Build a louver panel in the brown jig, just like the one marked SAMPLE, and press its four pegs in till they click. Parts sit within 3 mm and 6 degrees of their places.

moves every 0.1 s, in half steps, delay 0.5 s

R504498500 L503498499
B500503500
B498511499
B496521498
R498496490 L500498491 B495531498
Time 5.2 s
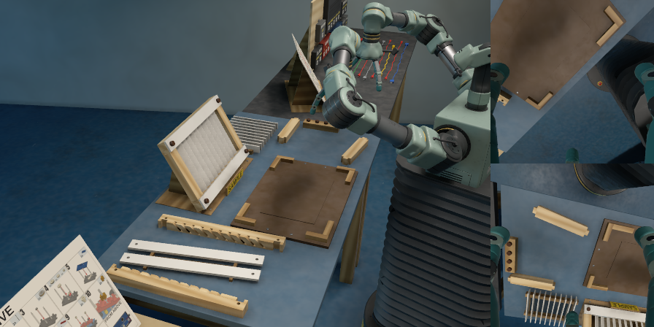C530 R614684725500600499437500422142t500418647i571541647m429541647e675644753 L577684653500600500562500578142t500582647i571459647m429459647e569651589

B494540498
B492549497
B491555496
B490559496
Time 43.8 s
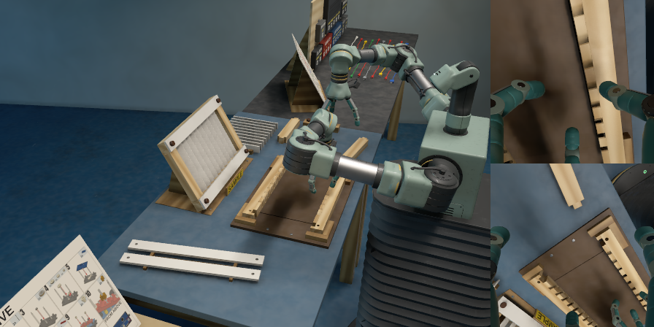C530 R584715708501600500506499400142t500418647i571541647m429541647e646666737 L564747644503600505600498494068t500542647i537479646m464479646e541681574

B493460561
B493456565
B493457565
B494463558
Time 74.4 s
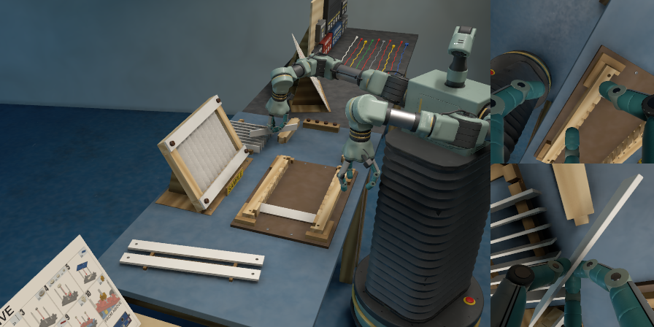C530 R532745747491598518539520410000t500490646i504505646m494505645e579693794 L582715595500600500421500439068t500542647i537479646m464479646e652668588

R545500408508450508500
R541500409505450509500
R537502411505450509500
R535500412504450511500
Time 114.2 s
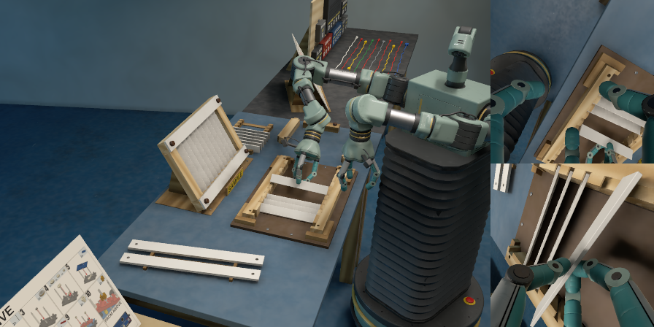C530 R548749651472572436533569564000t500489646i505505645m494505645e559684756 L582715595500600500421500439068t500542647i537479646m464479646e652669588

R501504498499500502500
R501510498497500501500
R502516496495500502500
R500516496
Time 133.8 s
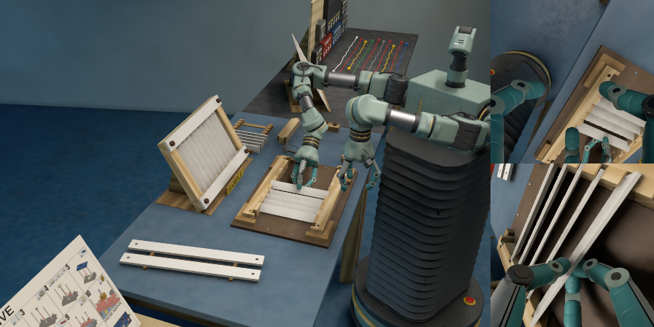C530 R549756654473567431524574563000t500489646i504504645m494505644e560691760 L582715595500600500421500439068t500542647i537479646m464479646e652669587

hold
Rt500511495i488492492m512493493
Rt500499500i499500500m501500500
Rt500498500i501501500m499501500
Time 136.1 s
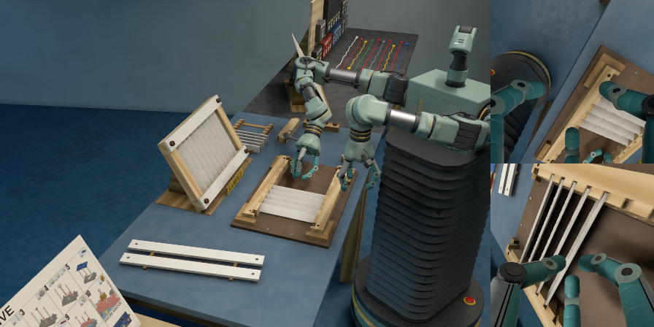C530 R548747662466570437533571562017t500483646i514508647m486508646e562688767 L582715595500600500421500439068t500542647i537479646m464479646e652669587

R475490557509550491500
R475488557509550491500
R475490557507550490500
R475490557507550490500
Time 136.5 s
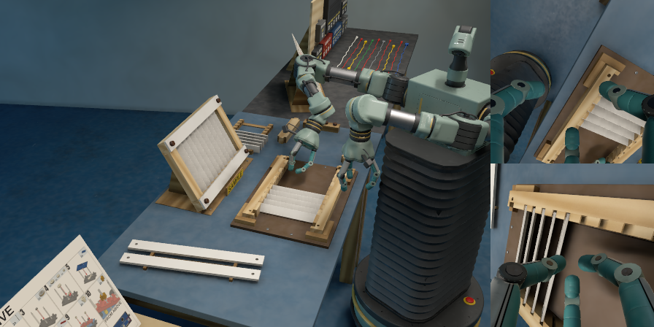C530 R544746671455575452551566554017t500483646i514508647m486508646e563687768 L582715595500600500421500439068t500542647i537479646m464479646e652669587

R475490557505550489500
R473490556506552487500
R475490557504550486500
R473490556504550486500
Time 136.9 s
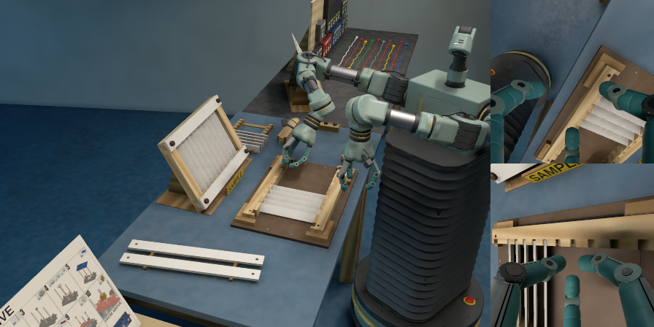C530 R539745680448579468568561541017t500483646i514508647m486508646e563684768 L582715595500600500421500439068t500542647i537479646m464479646e652669587

R475490557503550488500
R472492558501550487500
R472492558501550487500e503492503
R472494558499550488500e504490502
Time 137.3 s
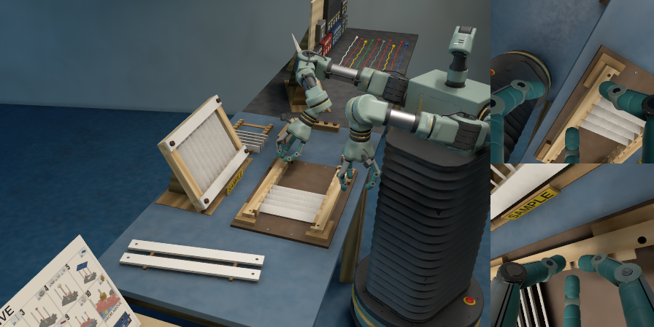C530 R534744691447584487582554519017t500483646i514508647m486508646e564682768 L582715595500600500421500439068t500542647i537479646m464479646e652669587

R472494558499550488500e504492506
R474496558499550488500e503500508
R472496558497550488500
R472498558497550488500
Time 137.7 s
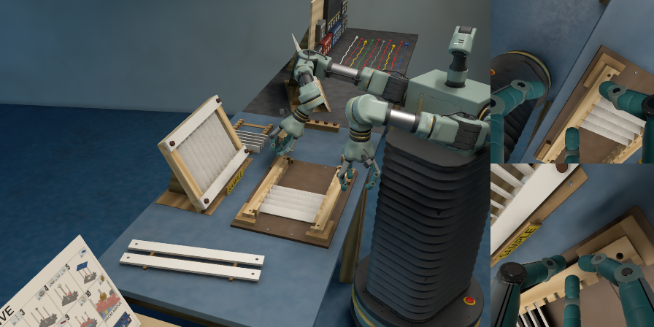C530 R530743700451587500587549500017t500483646i514508647m486508646e564682769 L582715595500600500421500439068t500542647i537479646m464479646e652669587

R472498558494550489500
R471498559494550489500
R471498559493550490500
R471500559493550490500
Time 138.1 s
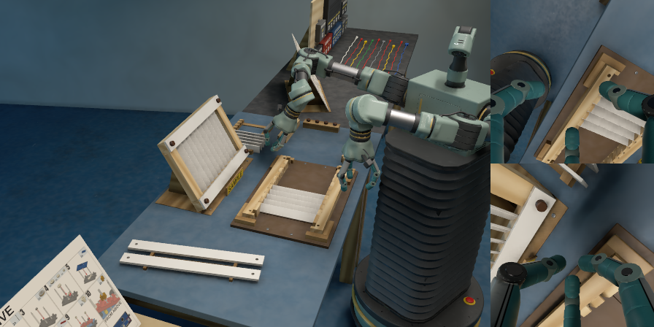C530 R526743709459591511587542475017t500483646i514508647m486508646e565681771 L582715595500600500421500439068t500542647i537479646m464479646e652669587

R473500560493550490500
R473502560491550491500
R473502560491550491500
R471502559490548493500
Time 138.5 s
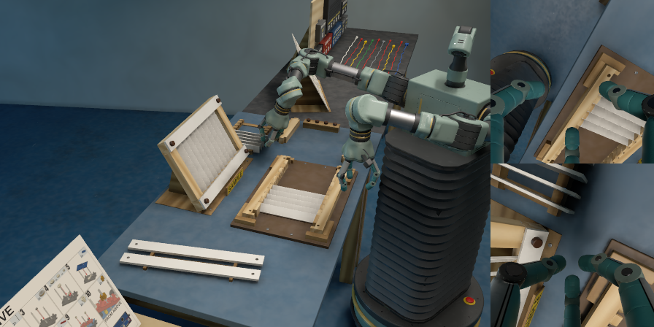C530 R522743719470593519580536451017t500483646i514508647m486508646e566682773 L582715595500600500421500439068t500542647i537479646m464479646e652669587

R471502559490548493500
R473504560489548495500
R473504560489550495500
R473504560489550495500
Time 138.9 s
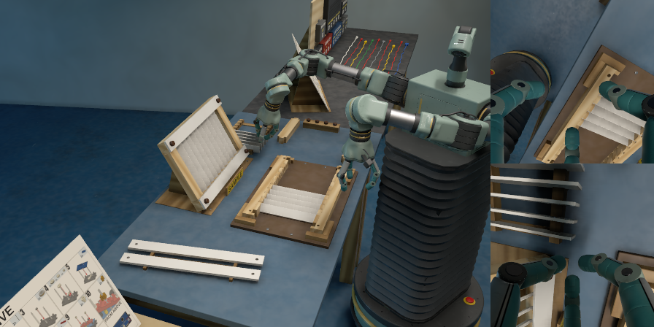C530 R517744730482596521562528427017t500483646i514508647m486508646e567684776 L582715595500600500421500439068t500542647i537479646m464479646e652669587

R473504560488550497500
R473504560488550497500
R472504562487550499500
R472502562487550499500
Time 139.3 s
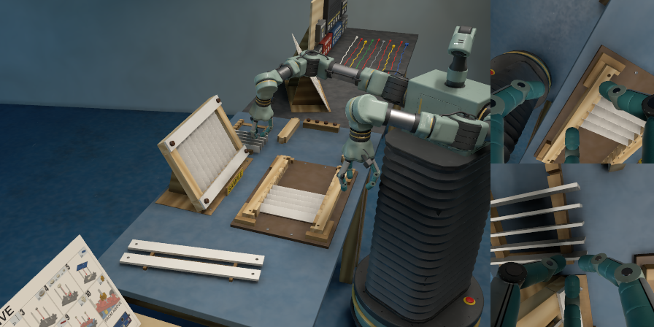C530 R512745739491598519542521412017t500483646i514508647m486508646e568686778 L582715595500600500421500439068t500542647i537479646m464479646e652669587

R474502563487550501500
R475502561487548501500
R476504559488548501500
R477504557488546503500
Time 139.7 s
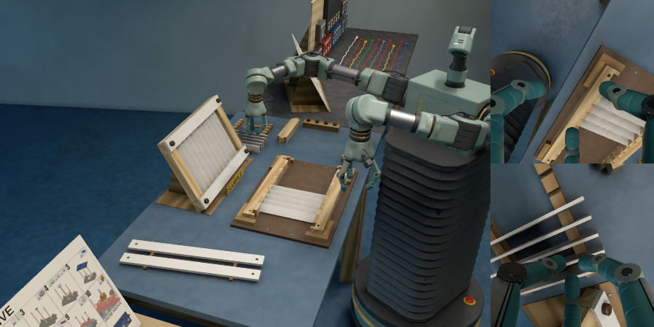C530 R508746748498599514516514402017t500483646i514508647m486508646e569687779 L582715595500600500421500439068t500542647i537479646m464479646e652669587

R479502552489542504500
R483502543492534503500
R489500530495526502500
R495498517
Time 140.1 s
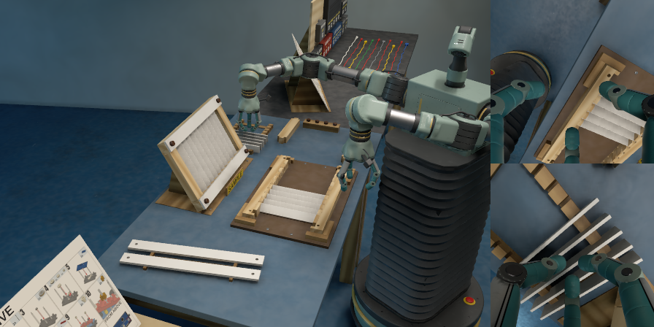C530 R504747757501600508493508401017t500483646i514508647m486508646e569688780 L582715595500600500421500439068t500542647i537479646m464479646e652669587

hold
hold
hold
hold
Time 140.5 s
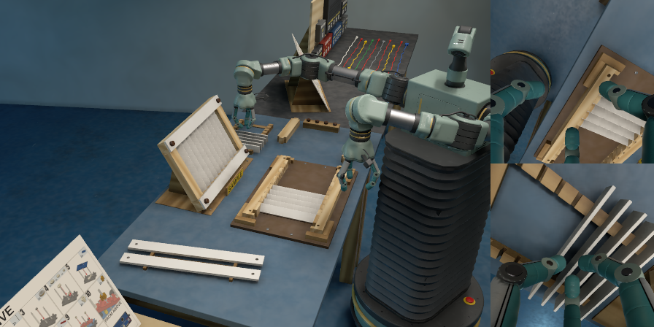C530 R500748765501600501470502405017t500483646i514508647m486508646e569690780 L582715595500600500421500439068t500542647i537479646m464479646e652669587

R504510500
R504522500
R506534501
R507538499
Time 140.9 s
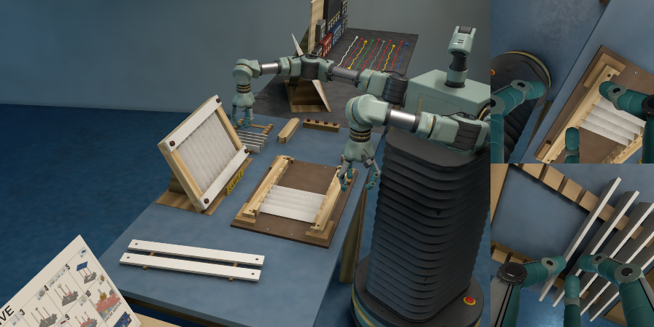C530 R499749768500600500464500407017t500483646i514508647m486508646e569690780 L582715595500600500421500439068t500542647i537479646m464479646e652669587

R506538501
R506536501
R506524501
R504512500
hold
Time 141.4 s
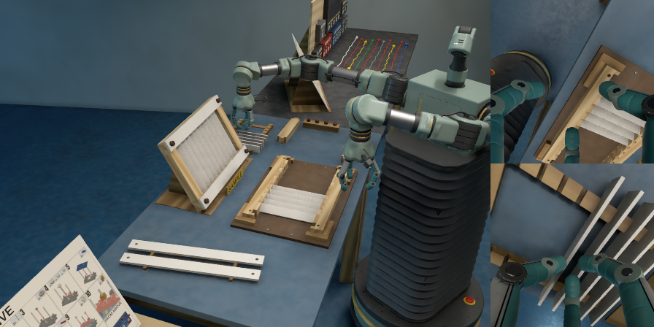C530 R499752768500600500464500407017t500483646i514508647m486508646e569691780 L582715595500600500421500439068t500542647i537479646m464479646e652669587

Rt500503500i496498500m503498500
Rt500504500i496497500m504498500
Ri496497500m504498500
Rt500504500i495497500m504498500
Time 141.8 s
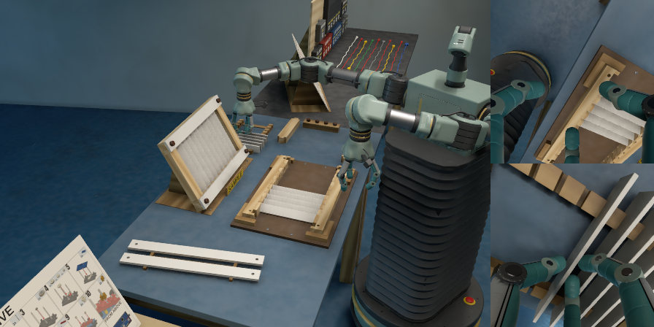C530 R500758768500600500464500407017t500483646i514508647m486508646e569693780 L582715595500600500421500439068t500542647i537479646m464479646e652669587

Rt500504500i495497500m504497500
Rt500499500i495497499m504497500
Ri494496499m500499500
Rt500509496i490493493m509494494
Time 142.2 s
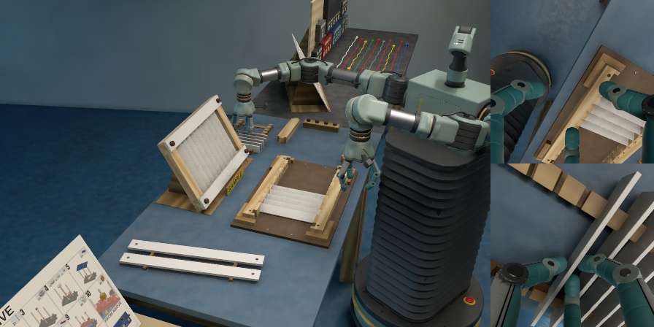C530 R500759768500600500464500407011t500486646i512507647m488507647e569693780 L582715595500600500421500439068t500542647i537479646m464479646e652669587

Rt500518491i483489487m518489487
R504496500t500523487i476485479m525486480
R504492500
R504476500
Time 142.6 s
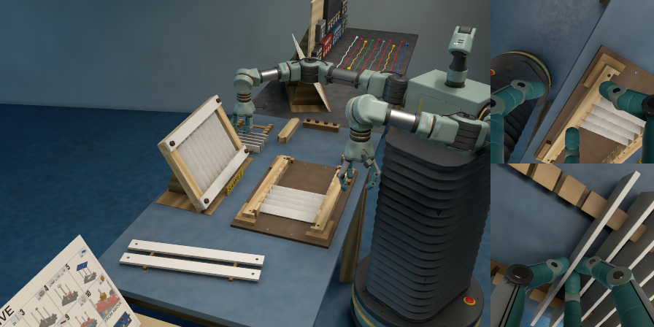C530 R500759768500600500464500407006t500487647i508506648m491506647e569693780 L582715595500600500421500439068t500542647i537479646m464479646e652669587

R504458500
R504444500
R505438498
R508436497
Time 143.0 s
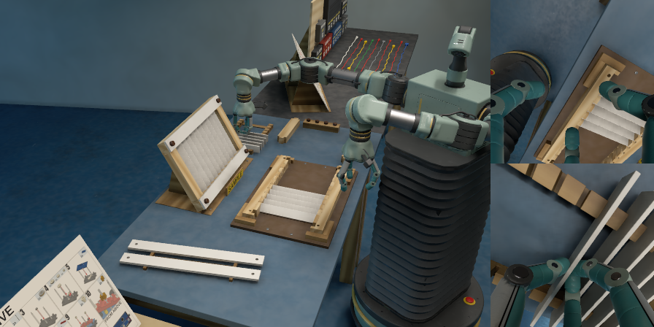C530 R500759768500600500464500407001t500489646i504504646m494504645e569693780 L582715595500600500421500439068t500542647i537479646m464479646e652669587

R513440490e502472496
R529454474500498500500e509482510
R551470455500496500500
R574486432502494501500
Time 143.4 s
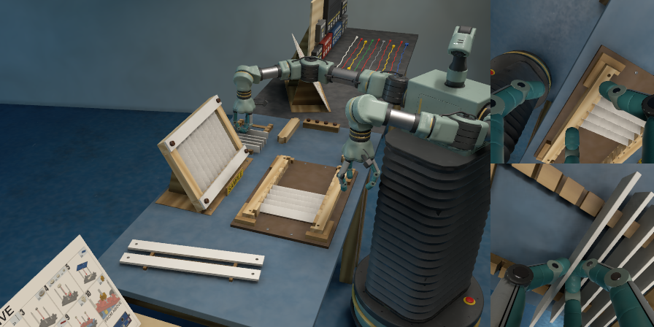C530 R500754768500600500464500407000t500489646i504504646m494504645e570692781 L582715595500600500421500439068t500542647i537479646m464479646e652669587

R592494416503492499500
R604498404503490499500
R610500400503490499500
R612500396503488499500
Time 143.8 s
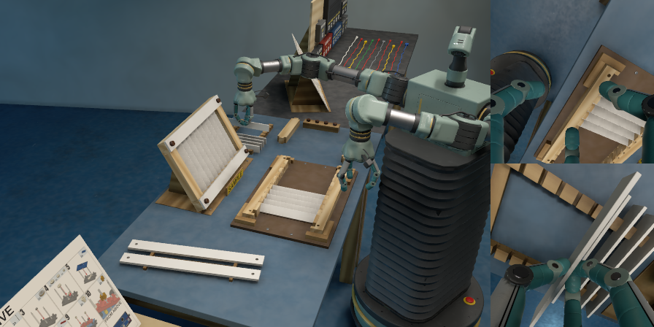C530 R502745765500600500464500407000t500489646i504504646m494504645e571688783 L582715595500600500421500439068t500542647i537479646m464479646e652669587

R612500396503488499500
R611500394503482497500
R607500392503476497500
R602502394506468496500e468480453
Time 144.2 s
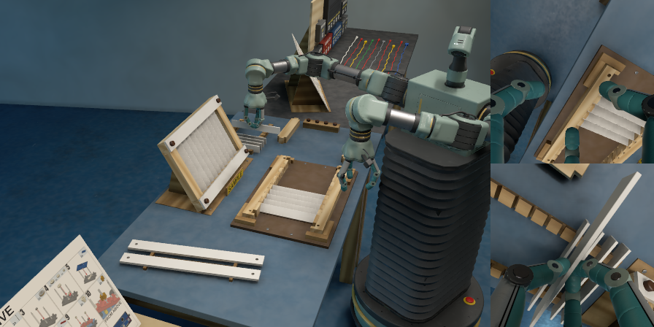C530 R515744752500600502468502405000t500489646i504504646m494504645e576691789 L583715595500600500421500439068t500542647i537479646m464479646e652669587

R591502398510462498500e462472442
R574502413512456499500
R555500426511452500500
R537500442511450500500
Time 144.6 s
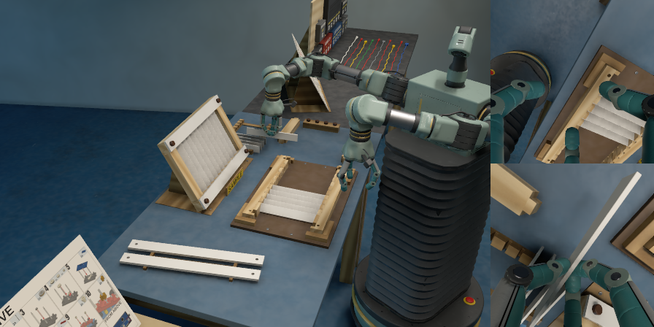C530 R531745735500600504476504403000t500489646i504504646m494504645e575691788 L582715595500600500421500439068t500542647i537479646m464479646e652669587

R526500452513450501500
R515500461512450503500
R512498464512450503500
R509498465511450505500
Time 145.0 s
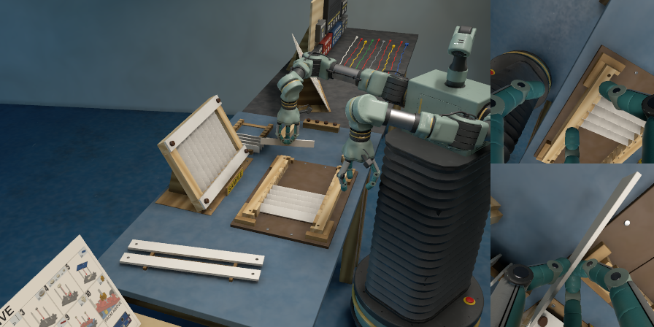C530 R543745721499600508493508401000t500489646i504504646m494504645e570687781 L582715595500600500421500439068t500542647i537479646m464479646e652669587

R509498465511450505500
R508498466510448507500
R510498467510448507500
R510498467509450509500
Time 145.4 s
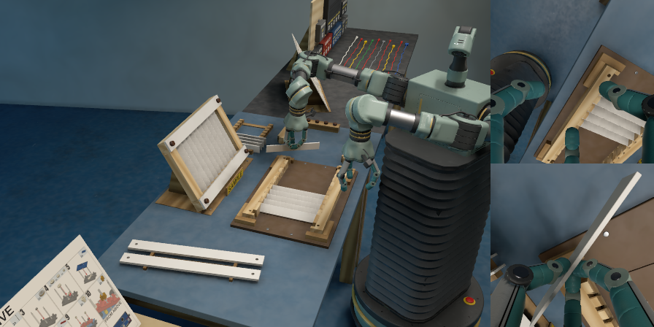C530 R547746713496599514520515403000t500489646i504504646m494504645e566684773 L582715595500600500421500439068t500542647i537479646m464479646e652669587

R510500467509450510500
R510500467509450510500
R510498467509450510500e493478462
R510498467509450510500e493480466
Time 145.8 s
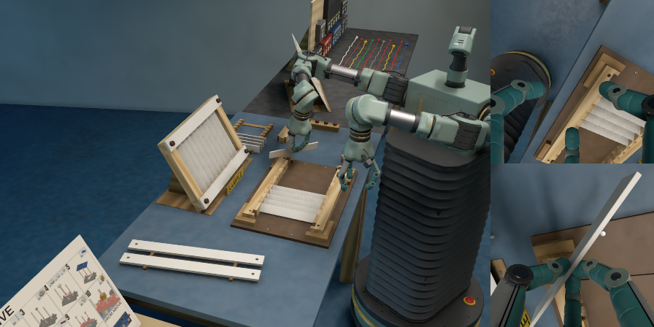C530 R548746707489598518545521413000t500489646i504504646m494504645e563682766 L582715595500600500421500439068t500542647i537479646m464479646e652669587

R510498467506450511500
R510500467506450511500
R509500469505450513500
R509500469505450513500
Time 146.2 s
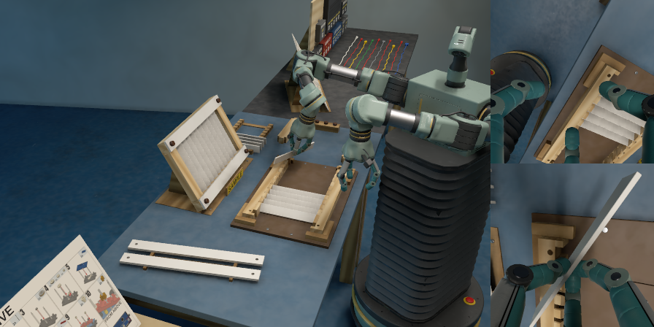C530 R549747701478596519568529433000t500489646i504504646m494504645e561679759 L582715595500600500421500439068t500542647i537479646m464479646e652669587

R509498469503450512500
R509498469503450512500
R509498469501450512500
R509500469501450513500
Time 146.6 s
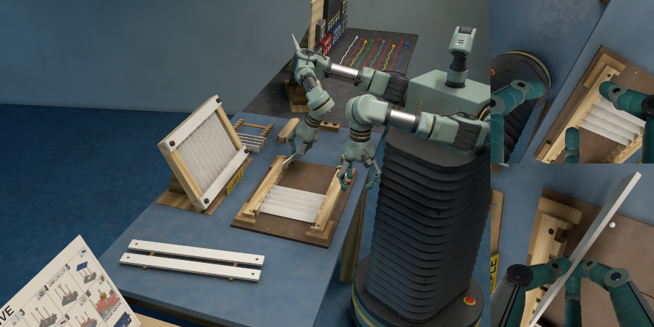C530 R550747697469594516580535452000t500489646i504504646m494504645e560677756 L582715595500600500421500439068t500542647i537479646m464479646e652669587

R509500469501450513500
R509500469499450513500
R509498469499448513500
R509498469497448512500e502504514
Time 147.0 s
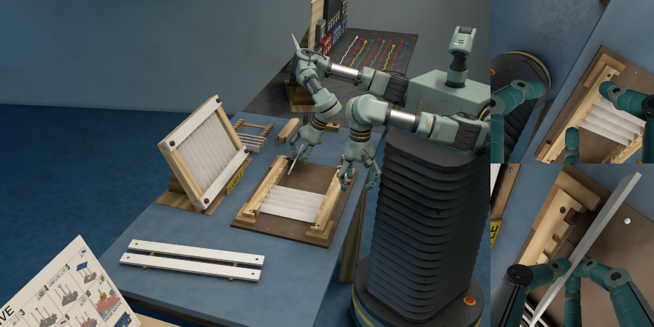C530 R550747691459591508588542476000t500489646i504504646m494504645e560676753 L582715595500600500421500439068t500542647i537479646m464479646e652669587

R509500469496450514500
R507500470494450513500
R507500470494450513500
R507498470495450511500
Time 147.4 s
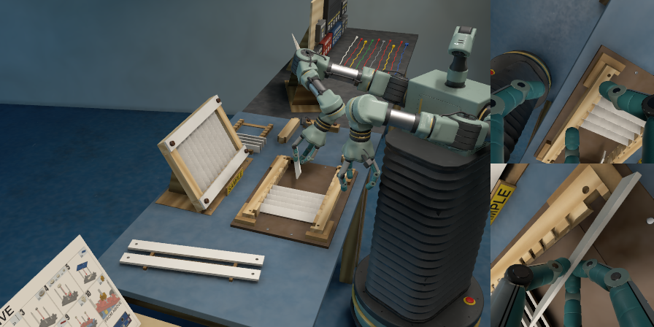C530 R551747686452587495587548503000t500489646i504504646m494504645e560676753 L582715595500600500421500439068t500542647i537479646m464479646e652669587

R507498470495450511500
R509500471493450510500
R509500471491448511500e510520533
R507500470491450511500e508520536
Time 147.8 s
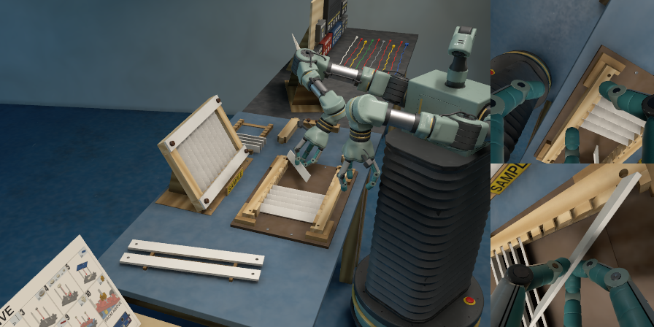C530 R551748681449584481581554523000t500489646i504504646m494504645e560677755 L582715595500600500421500439068t500542647i537479646m464479646e652669588

R507498470490450509500
R507498470490450509500e509532539
R505498469490450509500e509534535
R506500472489452506500
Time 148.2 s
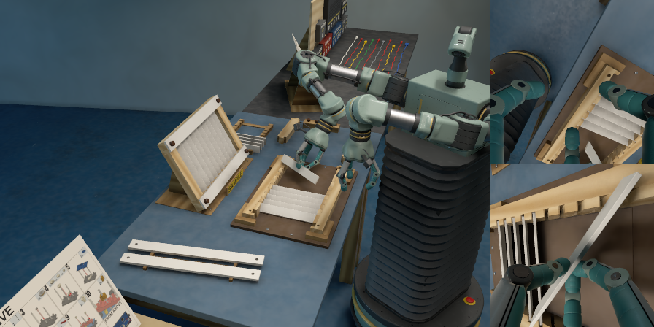C530 R552748675452580464567560544000t500489646i504504646m494504645e561681762 L582715595500600500421500439068t500542647i537479646m464479646e652669588

R505498474489456506500
R503498477489462504500
R504498482491468505500
R503498488
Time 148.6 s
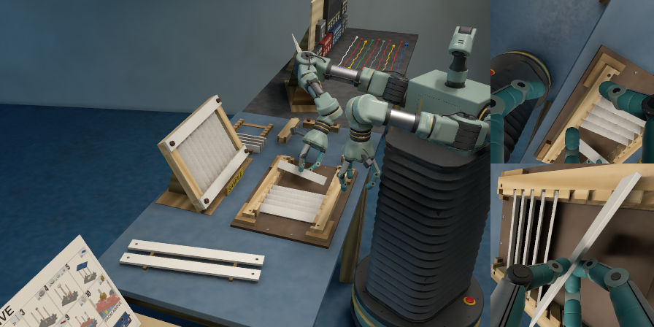C530 R553748670461576448549565558000t500489646i504504646m494504645e563685768 L582715595500600500421500439068t500542647i537479646m464479646e652669587

hold
R503496497
R503496499500498500500
hold
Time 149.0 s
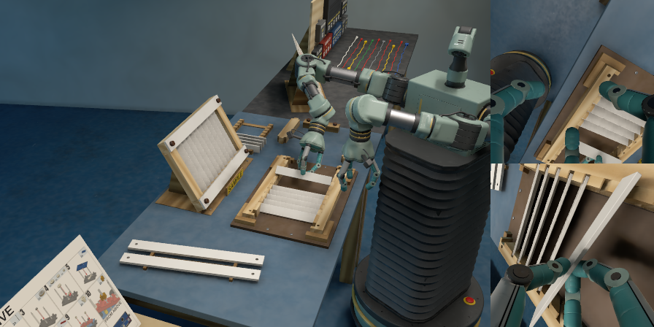C530 R553748666471572437534569563000t500489646i504504646m494504645e564687771 L582715595500600500421500439068t500542647i537479646m464479646e652669588

hold
hold
R503506499499500502500
R503514499497500503500
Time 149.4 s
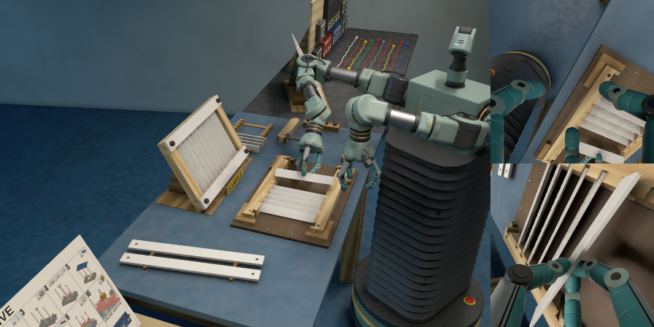C530 R553749664476570433528571564000t500489646i504504646m494504645e565688771 L582715595500600500421500439068t500542647i537479646m464479646e652669588

R503520497496500505500
R501520498494500504500
R499514497
R497508501
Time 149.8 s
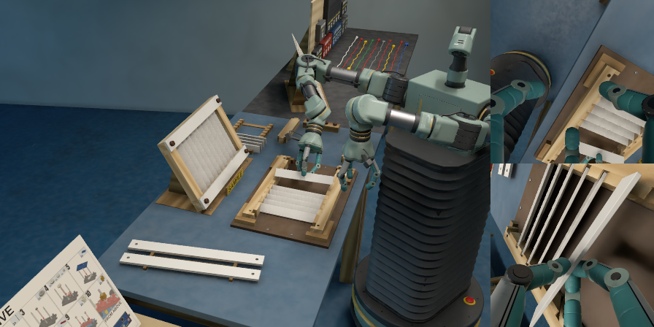C530 R553748664476570433527571565000t500489646i504504646m494504645e565688771 L582715595500600500421500439068t500542647i537479646m464479646e652669588

R497504501500500504500
R500506500503500508500
R502508495
R504510491
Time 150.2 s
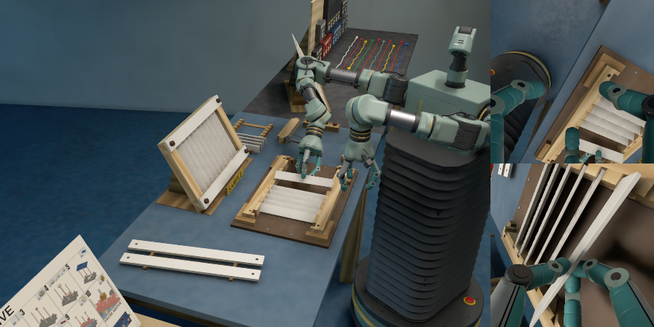C530 R553752664475568431526573563000t500489646i504504646m494504645e564691771 L582715595500600500421500439068t500542647i537479646m464479646e652669588

R501512487e491514481
R498514484
R497514483
R497514483
